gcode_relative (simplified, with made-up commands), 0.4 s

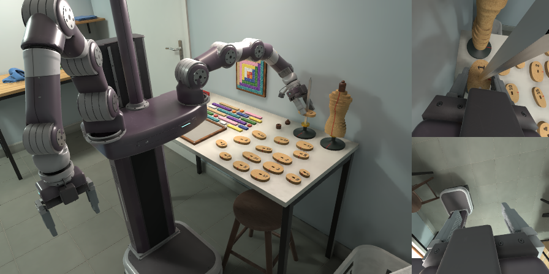R 306 -400 1006, 0 0 -100, 0 -100 0, 94. L 258 719 891, 67 -7 -74, -10 -100 0, 52. Base. Camera 941 -494 1514, -67 56 -49, 66 75 -6

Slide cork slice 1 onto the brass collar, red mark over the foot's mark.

T2 G91 G1 X0.2 Y0.2 Z-43.0 A0.0 B0.0 C0.0 S42.0
